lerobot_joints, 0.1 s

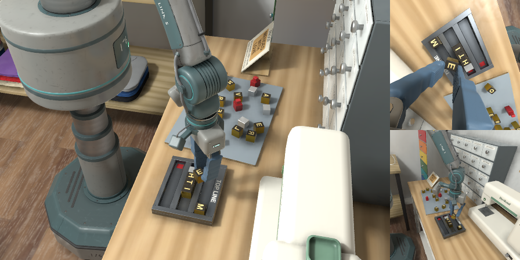R joints 47 55 94 0 31 -80, 433 -428 843, 0 0 -100, -54 84 0, 23. Torso joints 266. Camera 489 -1059 1581, -8 71 -70, 100 9 -2
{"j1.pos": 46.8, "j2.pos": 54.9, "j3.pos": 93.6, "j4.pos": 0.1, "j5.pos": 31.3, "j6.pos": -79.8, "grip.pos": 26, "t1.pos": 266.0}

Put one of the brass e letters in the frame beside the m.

{"j1.pos": 48.2, "j2.pos": 56.1, "j3.pos": 90.9, "j4.pos": -0.8, "j5.pos": 32.7, "j6.pos": -107.3, "grip.pos": 0, "t1.pos": 266.0}
